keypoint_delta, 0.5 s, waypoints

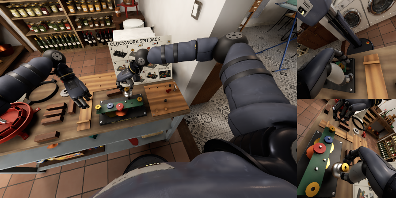R -128 458 398, 0 100 0, -100 0 6, 31, tips 15 24 125, 24 70 126, 6 70 125, -10 40 66, -21 39 60. L -336 450 292, 1 100 0, -61 1 79, 34, tips 15 -22 124, 23 -71 126, 6 -71 125, -10 -40 66, -22 -40 59. Base. Camera 1402, 0 82 58, 100 0 0

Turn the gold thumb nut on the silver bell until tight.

R501501501477501537518500462t500505500i500496500m500497500l500500500 L500500500497500504503500497t500500500i500499500m500500500r500500500l501500500 B500500500
